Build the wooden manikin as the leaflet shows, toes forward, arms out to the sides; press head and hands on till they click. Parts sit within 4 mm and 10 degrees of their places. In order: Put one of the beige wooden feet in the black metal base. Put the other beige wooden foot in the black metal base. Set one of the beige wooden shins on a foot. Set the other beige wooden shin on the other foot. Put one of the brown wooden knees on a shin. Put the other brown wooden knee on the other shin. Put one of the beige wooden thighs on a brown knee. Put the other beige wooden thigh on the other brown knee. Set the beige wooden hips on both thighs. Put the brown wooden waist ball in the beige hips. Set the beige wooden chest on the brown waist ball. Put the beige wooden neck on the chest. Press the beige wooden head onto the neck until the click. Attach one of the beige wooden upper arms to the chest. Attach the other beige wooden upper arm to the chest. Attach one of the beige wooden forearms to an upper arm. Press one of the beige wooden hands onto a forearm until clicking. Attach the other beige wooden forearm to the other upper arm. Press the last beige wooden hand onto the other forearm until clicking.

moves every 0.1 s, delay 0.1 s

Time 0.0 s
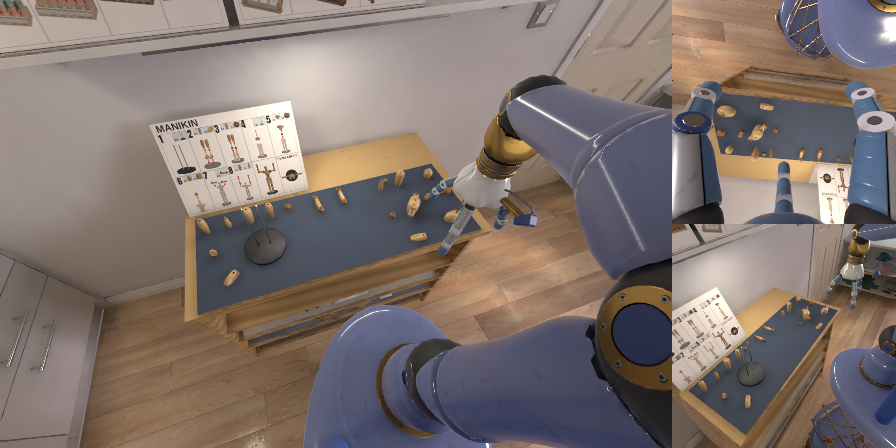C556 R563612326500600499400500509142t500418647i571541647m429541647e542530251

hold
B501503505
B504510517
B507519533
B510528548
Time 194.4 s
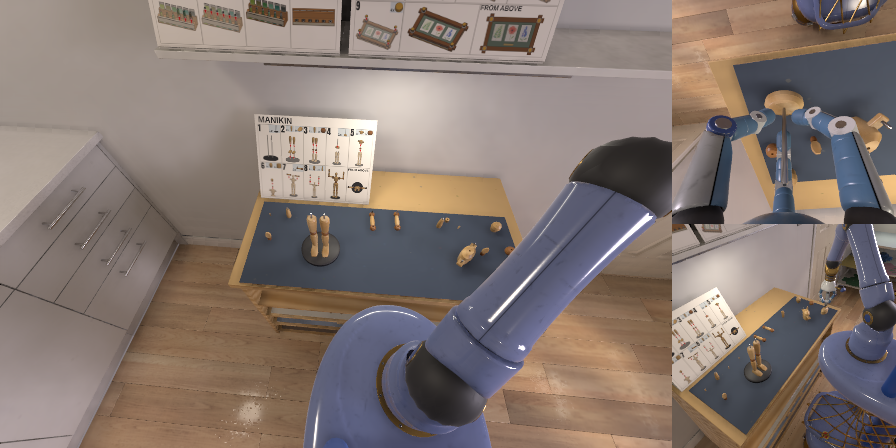C556 R632679326500600499426501567022t500480646i516509646m484509646e582556301

R500507500
hold
hold
hold
Rt500505500i496498500m505497500
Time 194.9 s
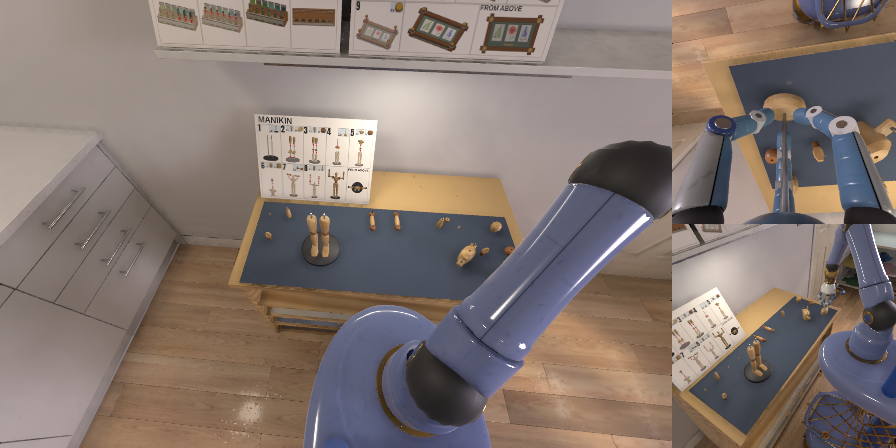C556 R632680326500600500426501567026t500479646i518510646m482510647e583557301

hold
Rt500505500i496498500
Rt500505500i496497500m505497500
Rt500505500i496497500m505497500
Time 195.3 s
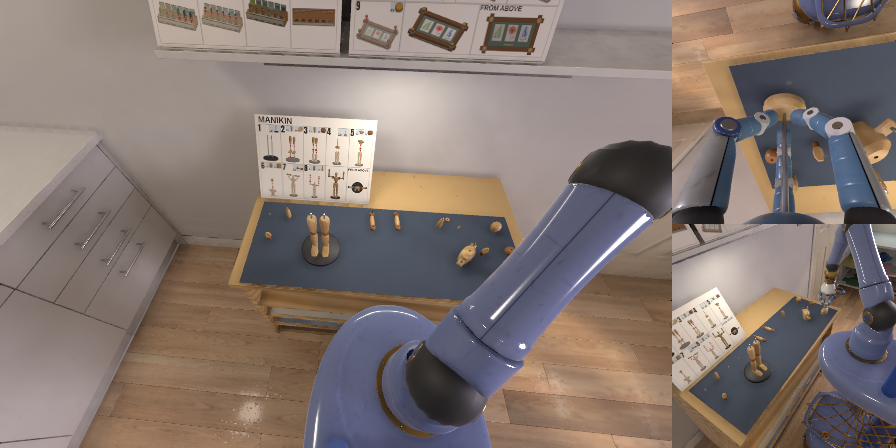C556 R632680326500600500426501567015t500484647i514508647m487507647e583557301

Rt500505500i496497500m505497500
Rt500505500i495498500m505497500
Rt500505500i495498500m505497500
Rt500505500i495498500m505497499
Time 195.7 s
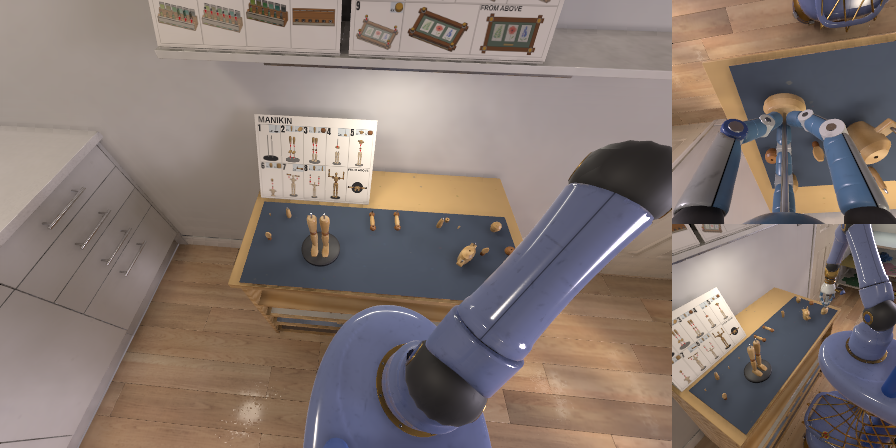C556 R632680326500600500426501567004t500491647i509506647m492504648e583557301

Rt500503500i497498500m501499499
R499499500t500503498i495497497m506497496
R499497500t500506496i491495494m510494494
R500494500t500505496i493495494m509495494
R500490500t500504497i495497496m507496496
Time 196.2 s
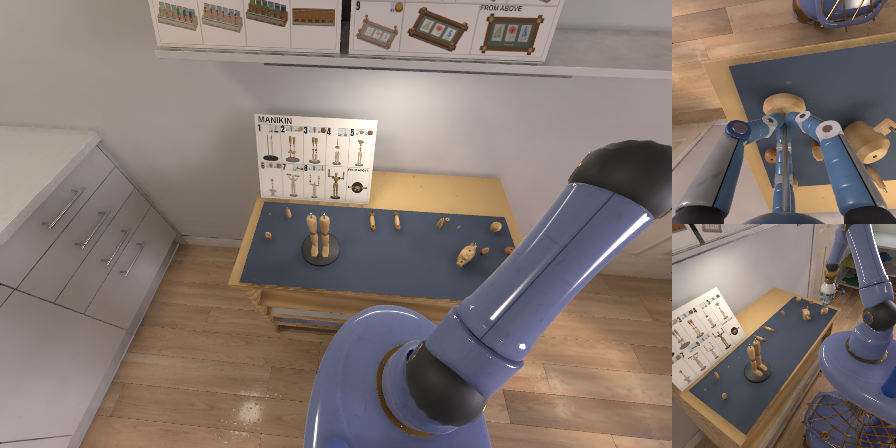C556 R632679326500600500426501567001t500492647i508505647m493504647e582556301

R496485501t500504498
R489481502i494497497m506497497
R480478504i492496496m507497496
R471476506500499500500t500506497m508496496
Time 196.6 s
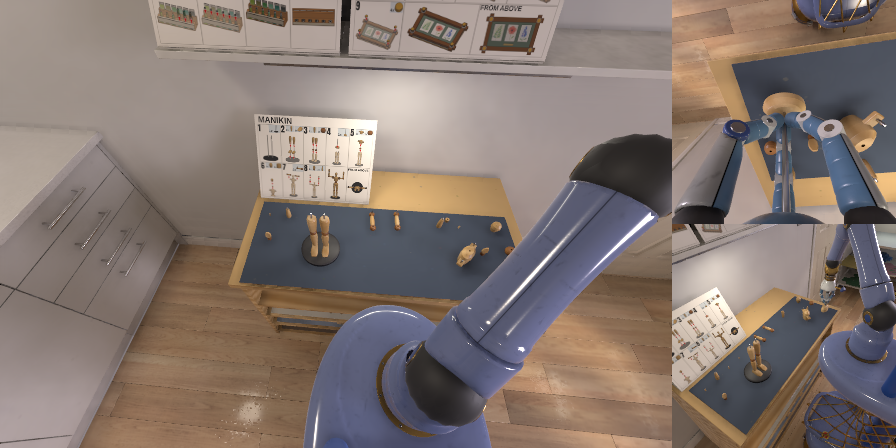C556 R628673326501600500426501567001t500492646i509505646m494503647e577551298

R461475508
R452476510499498500500e463479492
R446477512499498501500i492495495e462481490
R442478513499498501500
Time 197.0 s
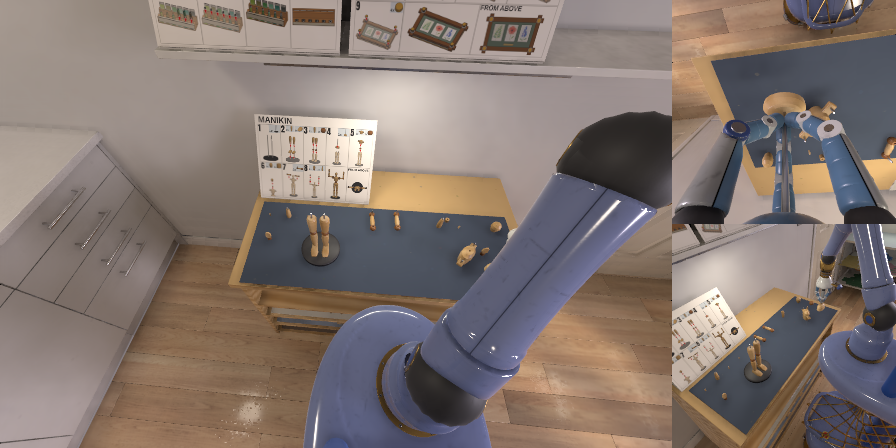C556 R608661331501600500425501566000t500492646i508505646m494503647e562541294

R440478512
R440477512500498501500
R440477513500498501500
R440477513500498501500
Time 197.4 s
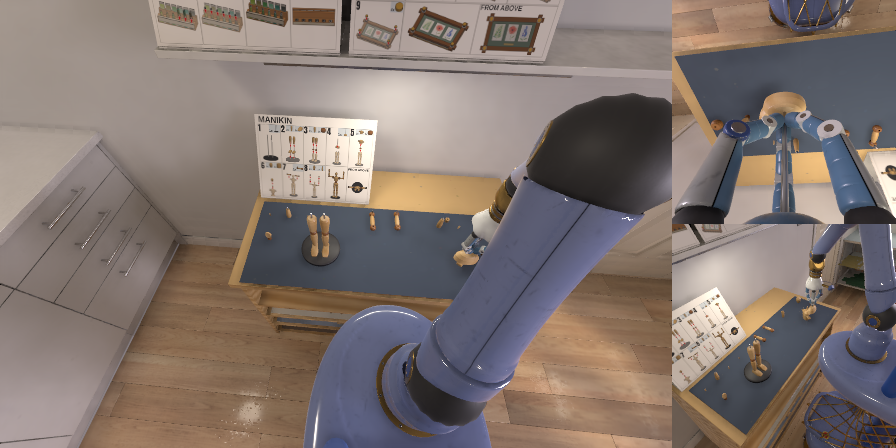C556 R586653336501600500423501564000t500492646i508505646m494503647e549535285

R440477513499498501500
R440477513499498501500
R440478513500498501500
R440478513500498501500
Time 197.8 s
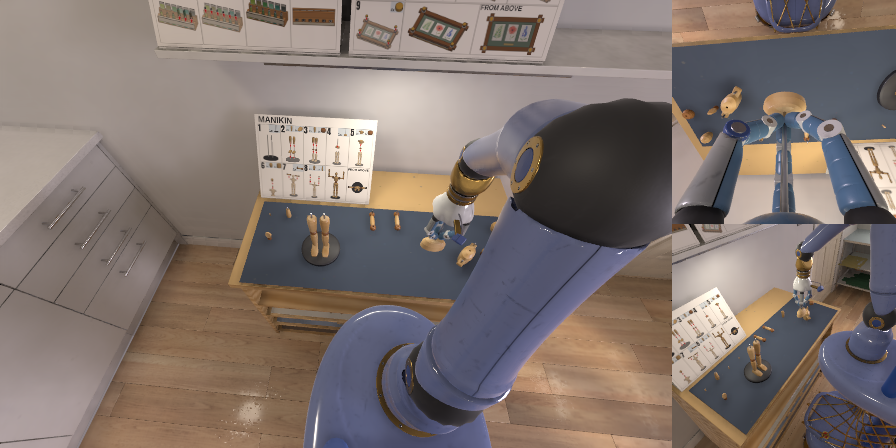C556 R560643341501600499421501562000t500492646i508504646m494503647e542532277

R440477513500498501500
R440477513500498501500
R440477513500498501500
R439478513499498501500
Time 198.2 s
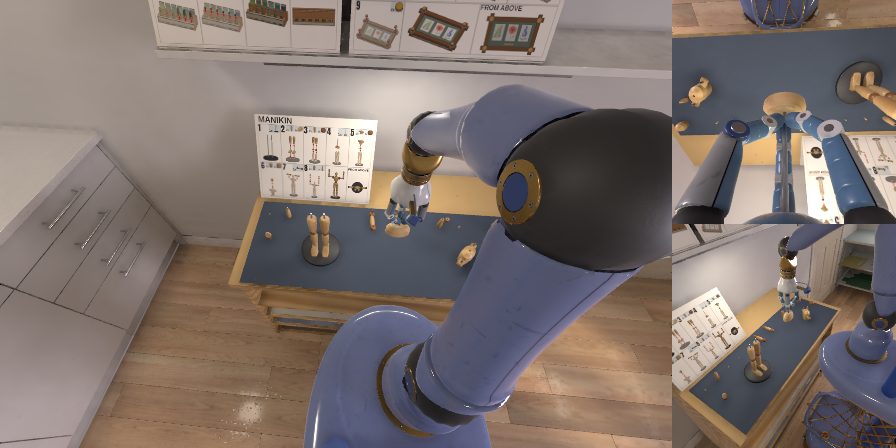C556 R535634347502600500420501560000t500492646i508504646m494503647e537532275

R439478514499498501500
R440478514500498501500
R442478512500498501500
R446480511500498501500
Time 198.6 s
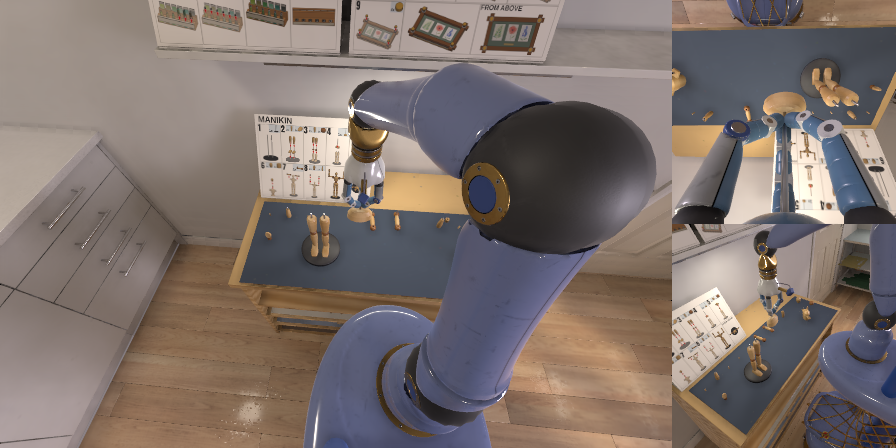C556 R510624352502600499418502557000t500492646i508504646m494503647e531533281

R454483510
R463486508500499501500
R474490506
R483494504
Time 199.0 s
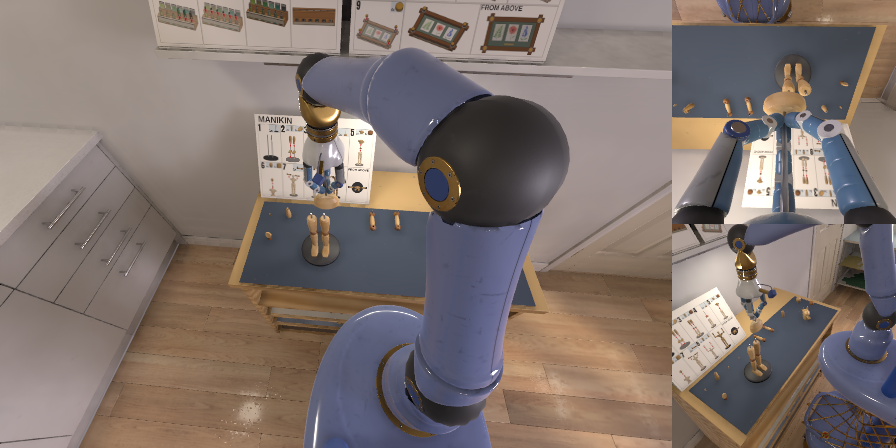C556 R490617357502600499417502556000t500492646i508504646m494503647e526536287

R491497502
R497498500501499501500
hold
R501499500500500501500
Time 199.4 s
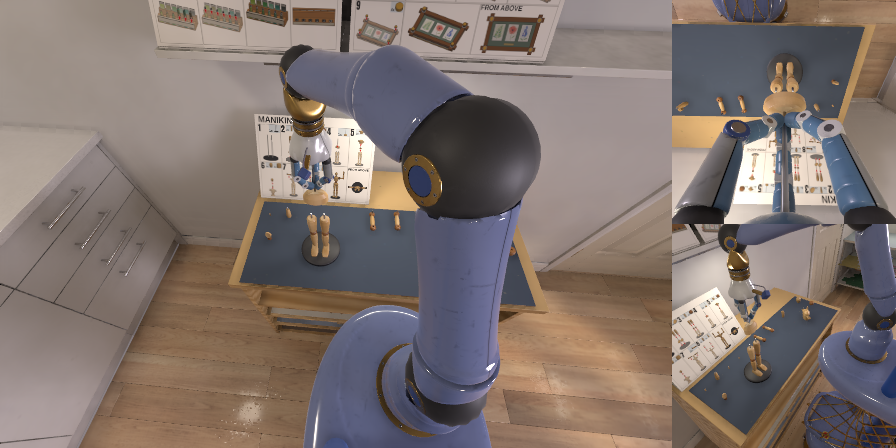C556 R488616357501600500417501555000t500492646i508504646m494503647e525536287

hold
hold
hold
hold
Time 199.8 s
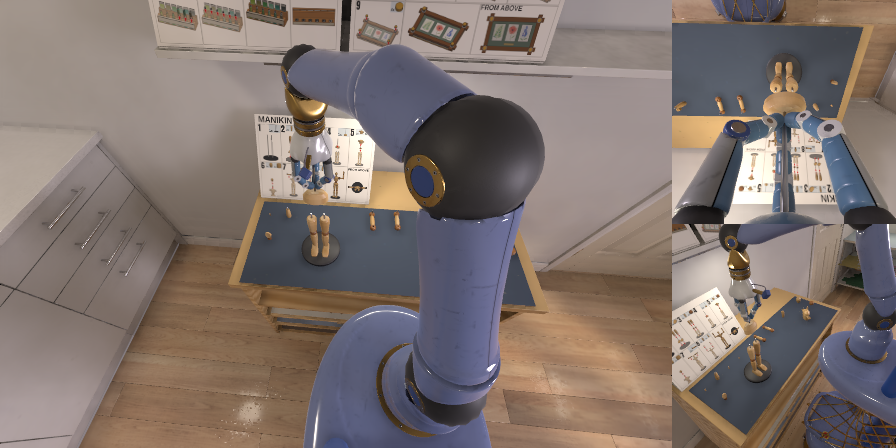C556 R488616357500600499417501555000t500492646i508504646m494503647e525537287

R500502500
R500505500
R500510500501501499500
R500514500502502499500
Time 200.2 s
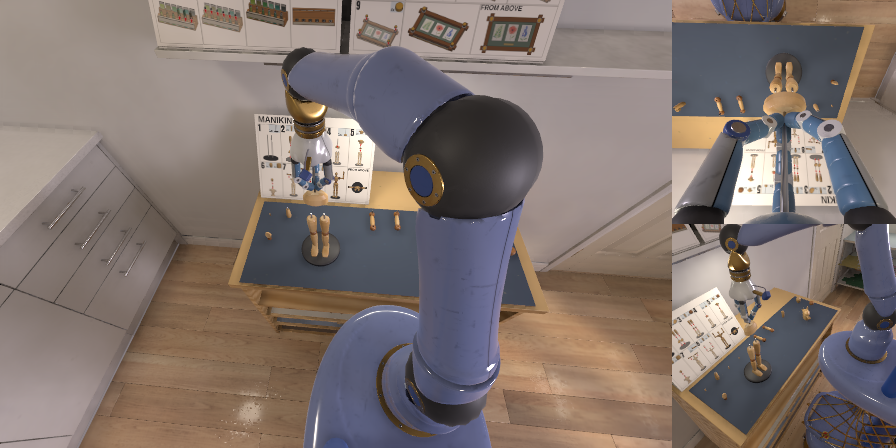C556 R488618357501600500417501556000t500492646i508504646m494503647e525537288

R500515500
R501516500501502500500
R501516500501502500500
R500516500502501500500
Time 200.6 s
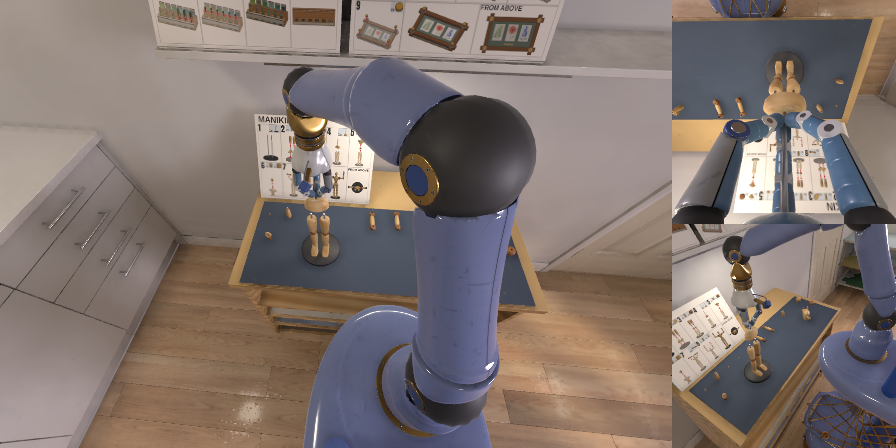C556 R488626357501600502419500558000t500492646i508504646m494503647e524537288

R500514500501501500500
R500511500
R500508500
R500507500501500500500
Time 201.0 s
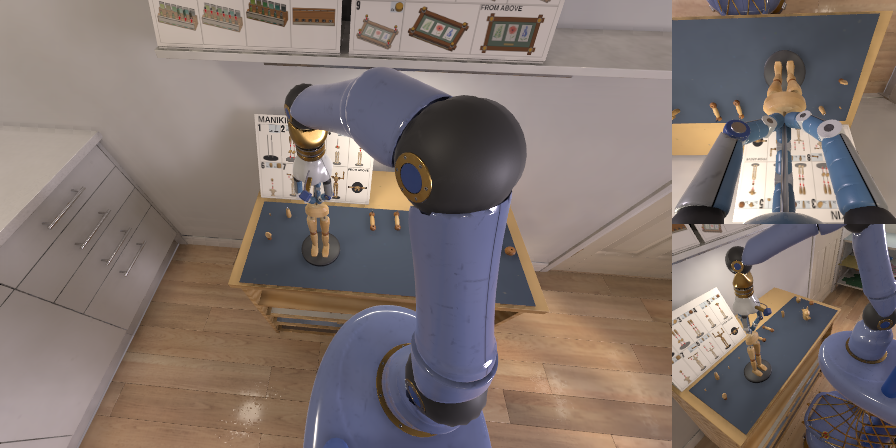C556 R488631357501600502419500559000t500492646i508504646m494503647e524538290

R501505500
R501502500
R500500500
hold
hold
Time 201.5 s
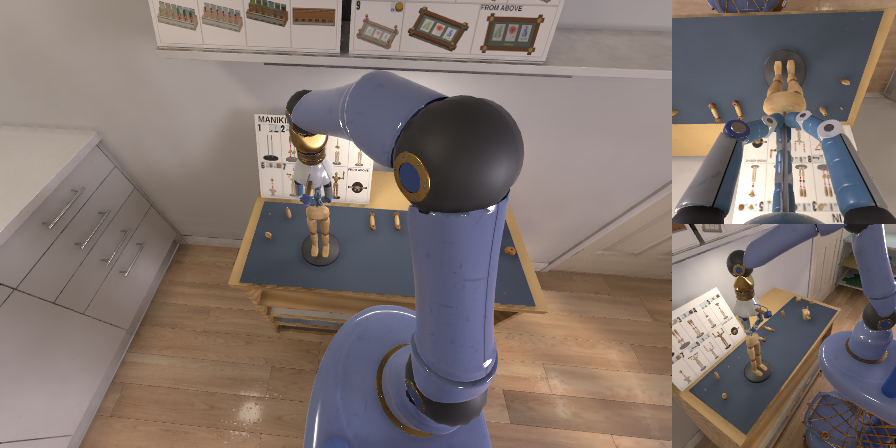C556 R488632357501600503419499559000t500492646i508504646m494503647e524538290

hold
hold
R500501500e496500499
R500503500
R500505499
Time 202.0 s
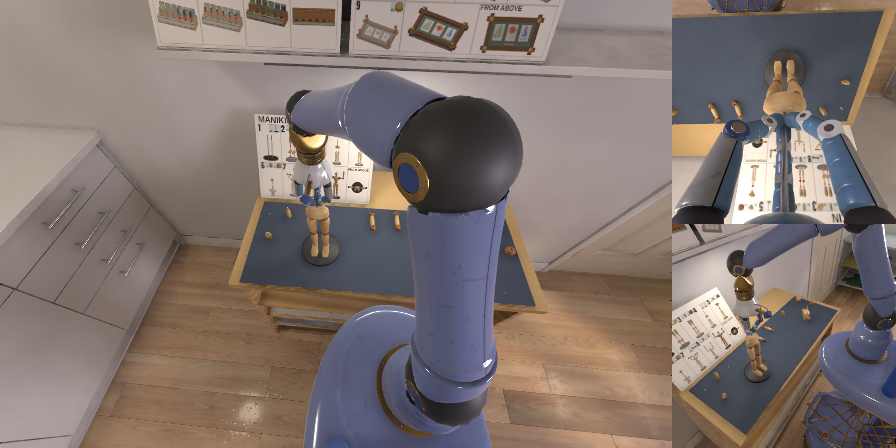C556 R488633358501600503419499559000t500492646i508504646m494503647e523538290

R501507499
R500506500
R500504500
hold
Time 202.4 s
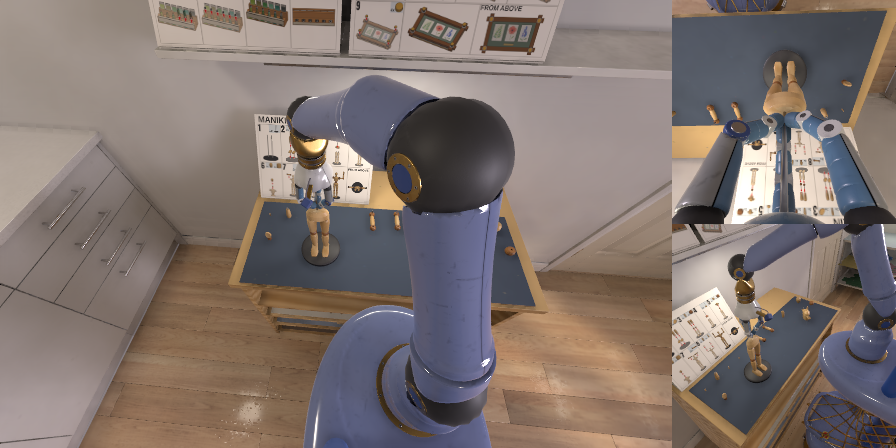C556 R488635357501600503419499559000t500492646i508504646m494503647e522538290

R500500500
hold
hold
Rt500505497i494497497m507498496
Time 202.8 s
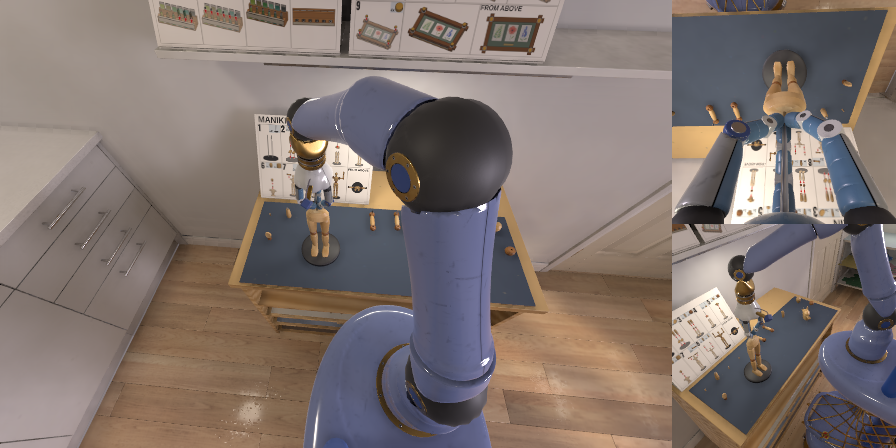C556 R488636357501600503419499559000t500492646i508504646m494503647e522538290

Rt500502499i498499499m502499499
Rt500499500i501500500m499500500
Rt500498500i501500500m499500500
Rt500498500i501501500m498501500
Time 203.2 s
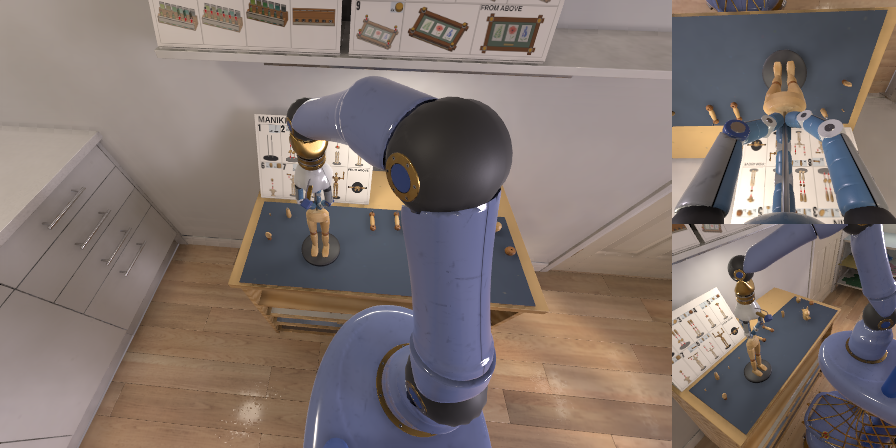C556 R488636357501600503419499559004t500490646i510505647m492504647e522538290

Rt500498500i502501500m498501500
Rt500495500i505503500m494504500
Rt500490500i509505500m490506500
Ri507504500
hold
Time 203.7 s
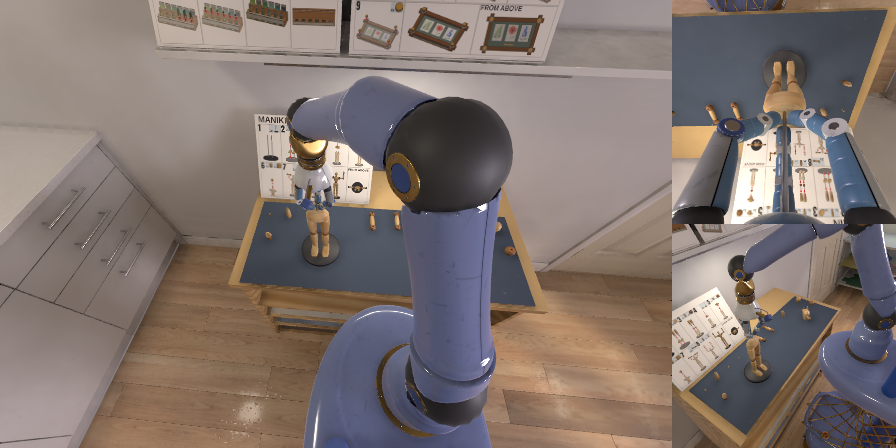C556 R488636357501600503419499559018t500483646i515508646m486508647e522538290

Rm497502500
hold
hold
R500497500
R500492500
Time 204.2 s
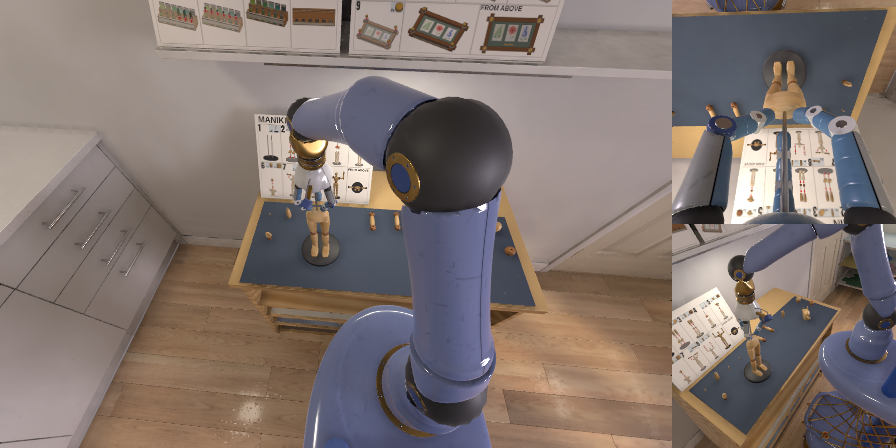C556 R488636357501600503419499559026t500479646i518510647m482510647e522538290

R500484500
R501475500
R501464500
R501456500
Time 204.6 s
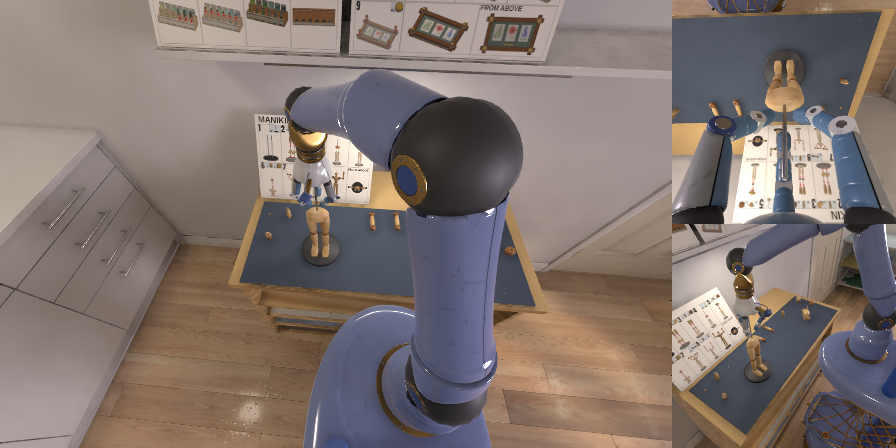C556 R488627358501600503419499559026t500479646i518510647m482510647e524537287

R503452500
R508454500
R517464499
R526478499499499500500
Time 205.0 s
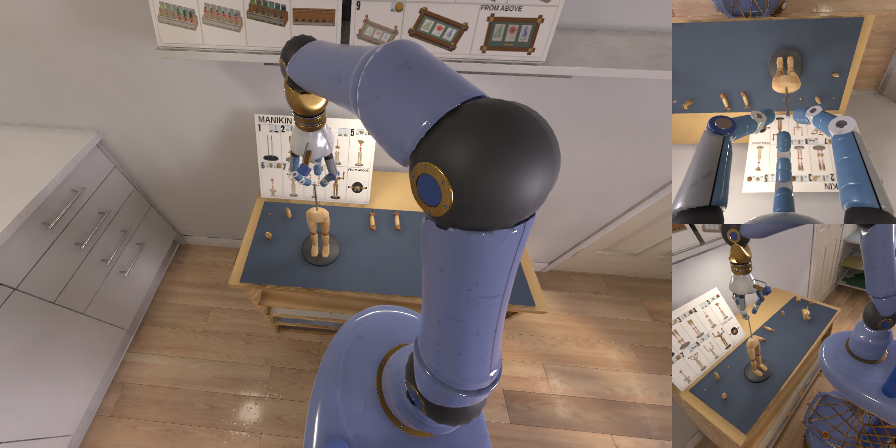C556 R490608358501600504419499559026t500479646i518510647m482510647e527535283

R536493499
R545506499499499499500
R552516499499499499500
R556523499499498500500
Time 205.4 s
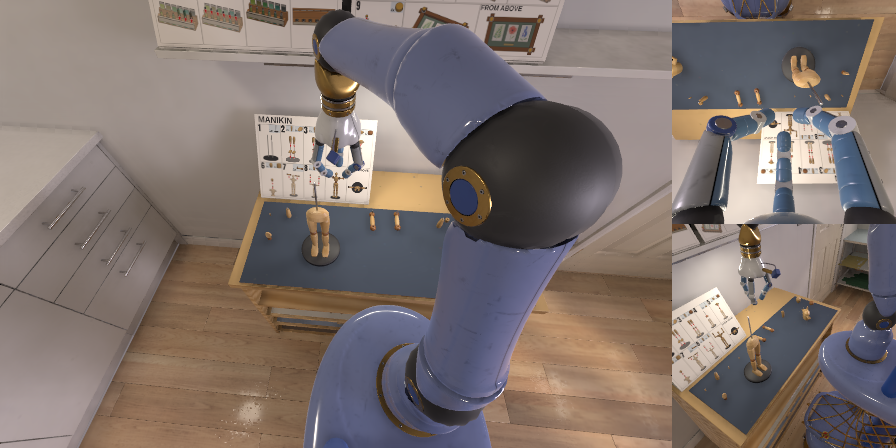C556 R507606357501600503418499558026t500479646i518510647m482510647e533533278

R558526499
R558527499500499499500
R557527499500498499500
R557527499
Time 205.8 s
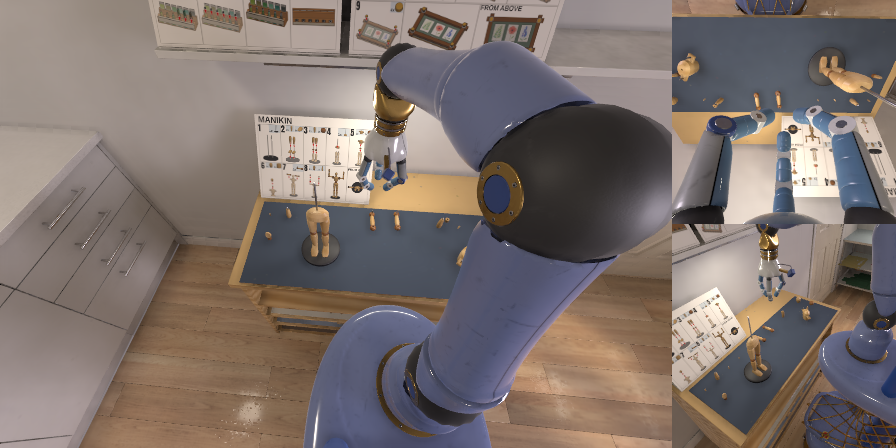C556 R531618356501600502417500556026t500479646i518510647m482510647e537532277

R558526498500499499500
R558526498500498499500
R557526499
R557527499500499500500
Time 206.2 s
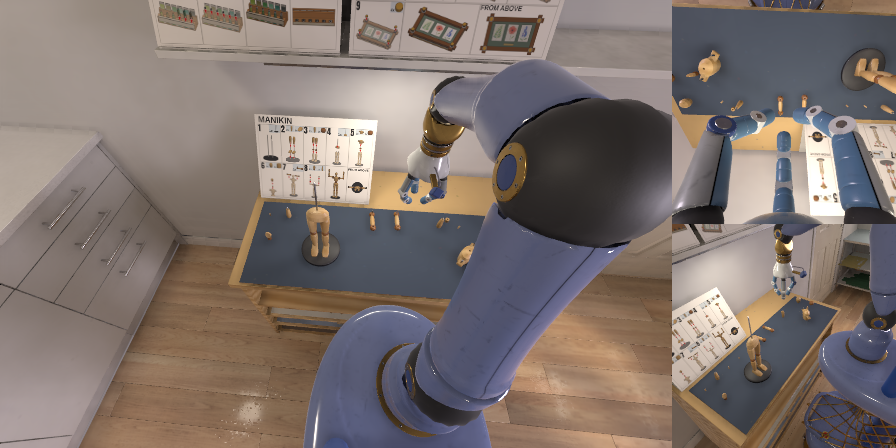C556 R559631355500600501415500553026t500479646i518510647m482510647e542533283

R557527499500498500500
R558527499
R558527499500499499500
R557527500500498499500
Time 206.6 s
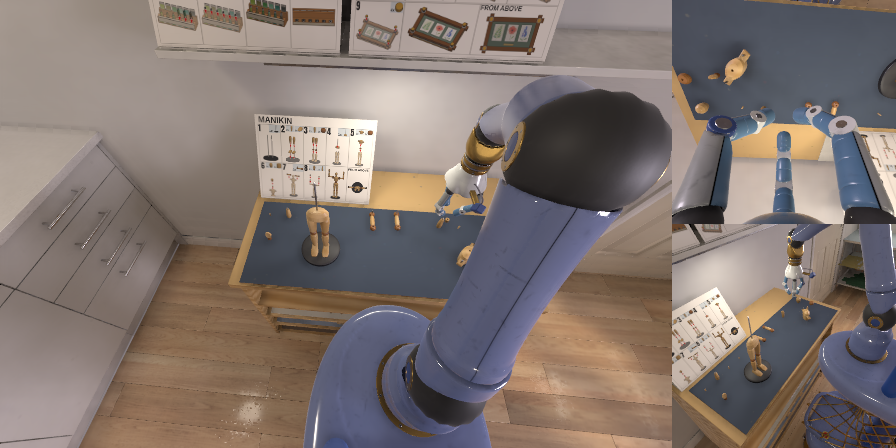C556 R581641354499600501414499552026t500479646i518510647m482510647e550538293

R557527500500498499500
R557527500500499499500e527521525
R558526499500499499500
R557527500500498499500
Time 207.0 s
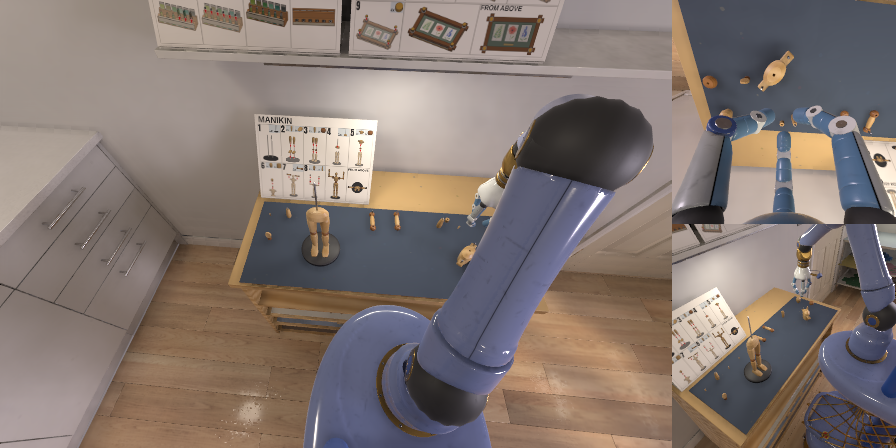C556 R608654354500600499413500549026t500479646i518510647m482510647e563547303

R558527500
R556527500500499499500
R550529500501499499500
R543531500501499499500
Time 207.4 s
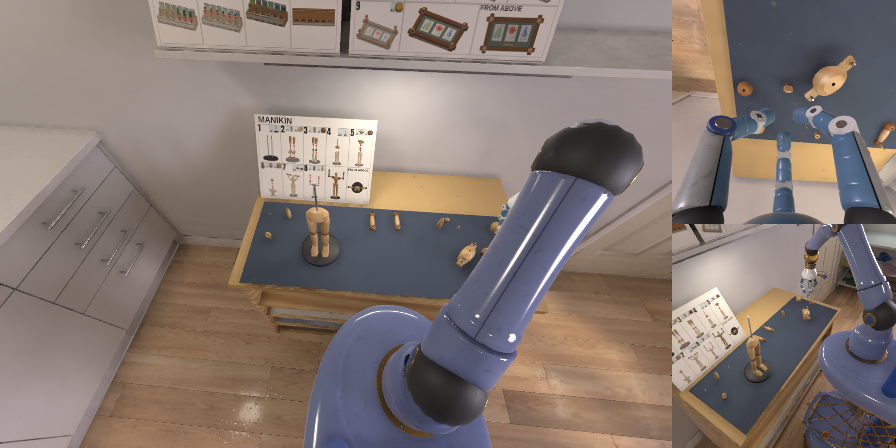C556 R629665353500600498412500547026t500479646i518510647m482510647e579561309

R534531500
R525530501501499499500
R515526502
R508521502
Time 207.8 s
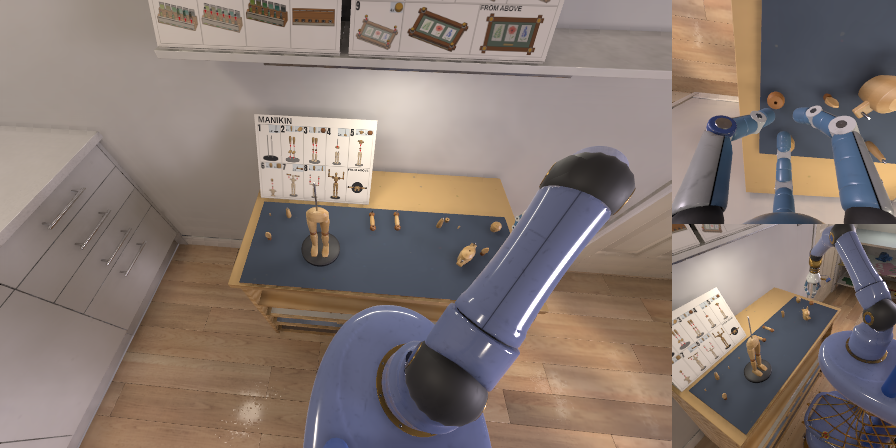C556 R643678353500600499411500546026t500479646i518510647m482510647e589573312

R503514501
R500509501500500500500
hold
hold
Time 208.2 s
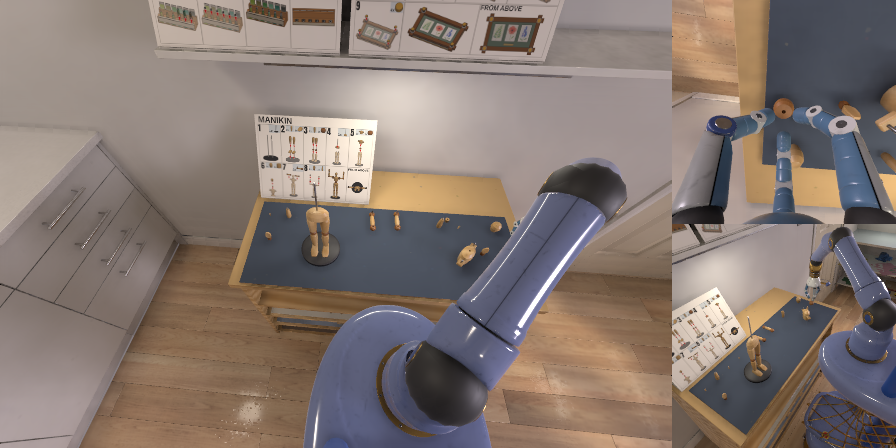C556 R644684353500600499411500546026t500479646i518510647m482510647e590576313

R500500500
hold
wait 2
R500501500t500494500i505503500m495503500
R500505500t500490500i509505500m492505500
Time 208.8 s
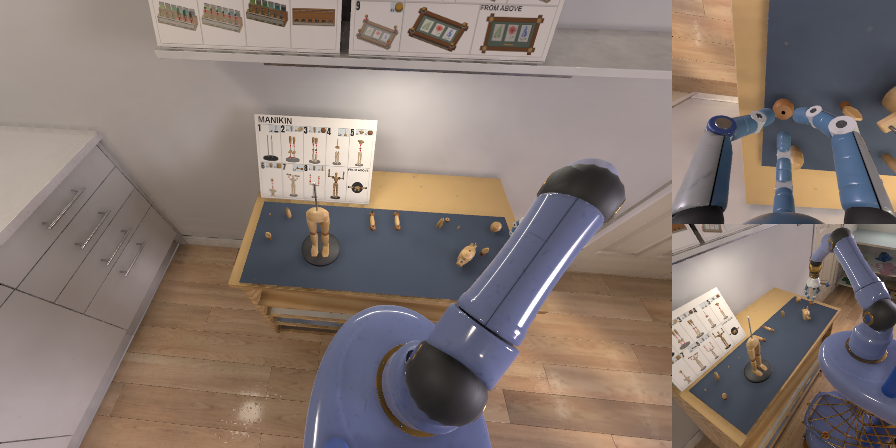C556 R644684353500600499411500546026t500479646i518510647m481511647e590576313

R500511499i508505500
R501516499500501499500
R501518499
R500516500
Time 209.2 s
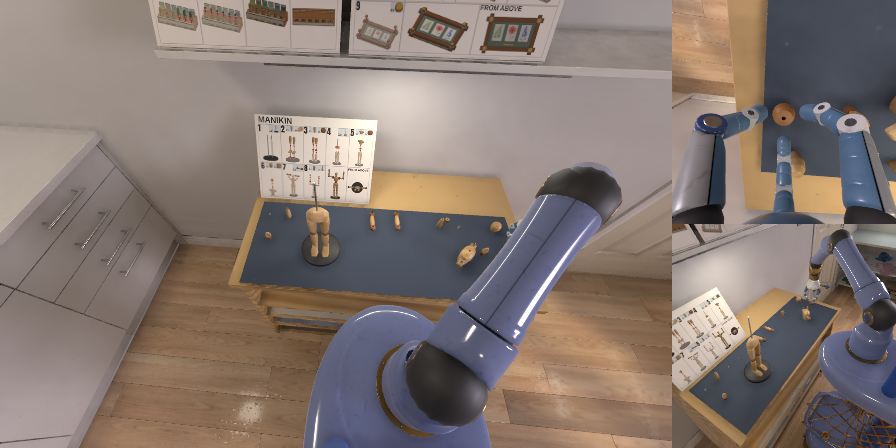C556 R644689353501600499411501546044t500470646i526515647m474515647e591579314

R500510500
R500506500
hold
R499501500m499500500
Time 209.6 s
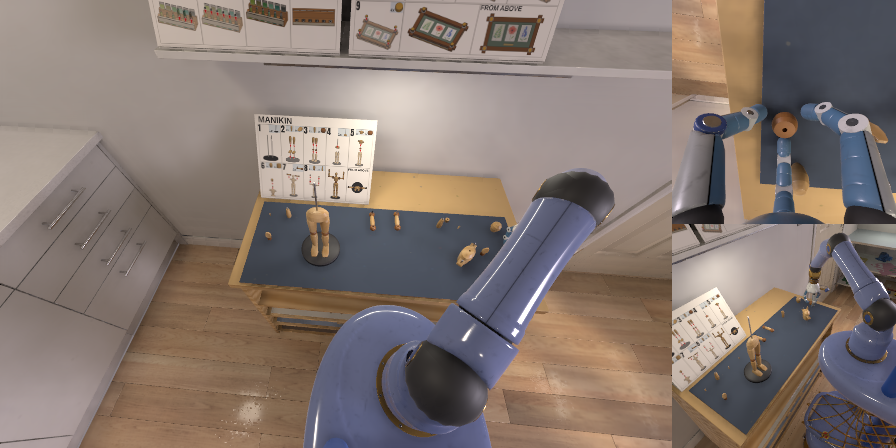C556 R645693353501600499411501546045t500469646i527515647m474515647e592581314

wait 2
Rm499501500
R500500500t500503500i497499500m503499500
R500498500t500504500i496498500m504498500e497500503
R500497500t500504500
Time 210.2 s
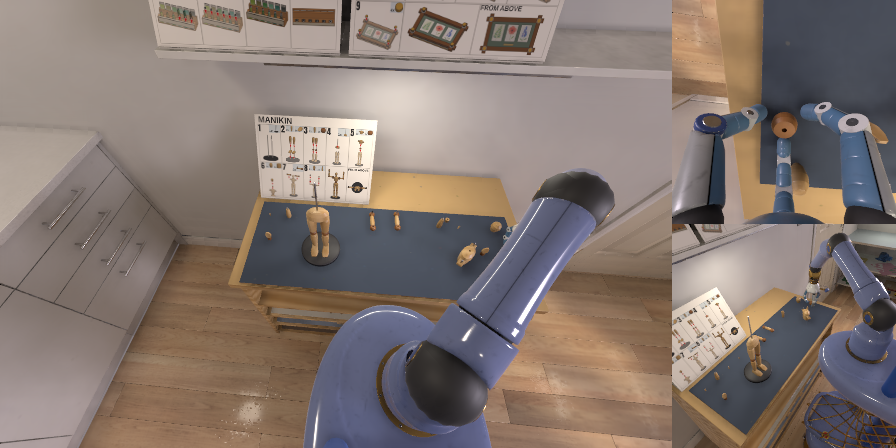C556 R644693353501600499411501546041t500472646i525514646m475514646e591581315

Rt500504500i496498500m504498500
Rt500504500i496498500m504498500
Rt500504500i496498500m504498500
Rt500504500i496498500m504498500
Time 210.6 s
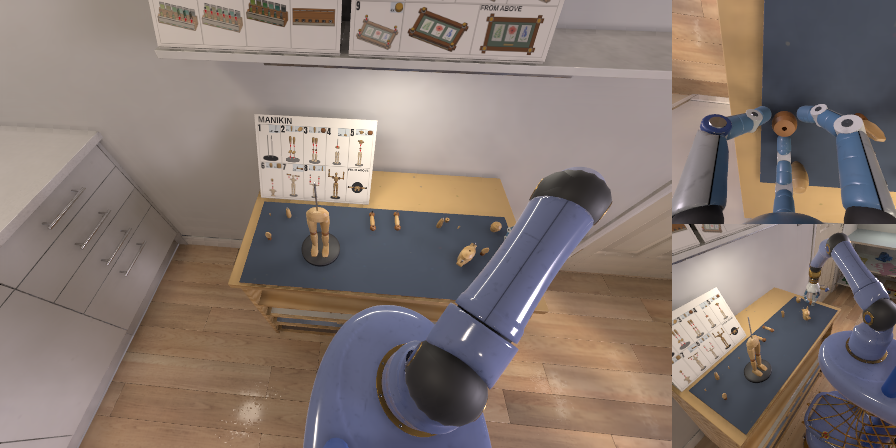C556 R644692353501600499411501546031t500477646i521512646m480512646e591581315

Rt500504500i496498500m504497500
Rt500504500i496498500m504497500
Rt500501500i497498499m503498499
Rt500504498i493496497m507496497
Rt500508496i489494494m511494494
hold
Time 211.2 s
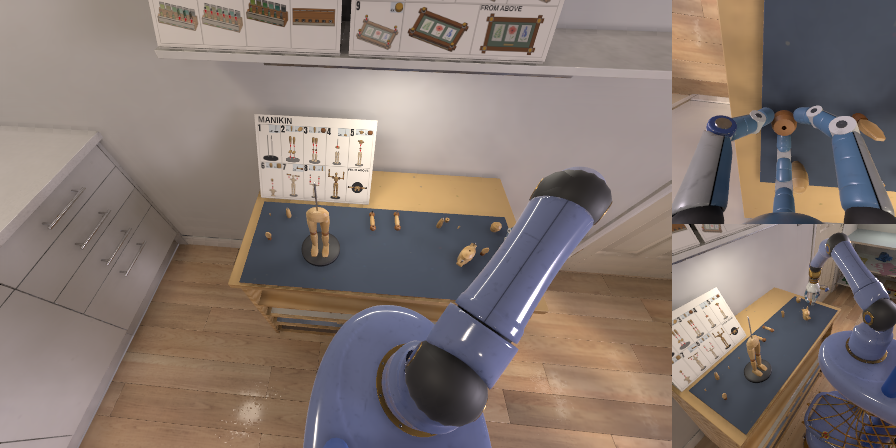C556 R644692353501600499411501546026t500479646i518510646m482510646e591581315

R500499500
R500497500
R500495500
R499491500
